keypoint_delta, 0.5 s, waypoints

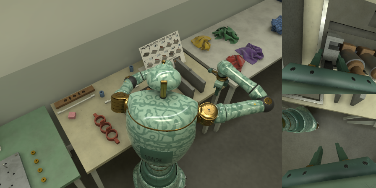R 454 1113 966, 2 100 0, 54 -1 84, 42. L 135 1296 1199, -2 100 2, -82 -1 -57, 42. Base. Camera 2221, -3 76 65, 100 4 0

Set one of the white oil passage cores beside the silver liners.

R500501499 L460430501496500486504500510 B500500499
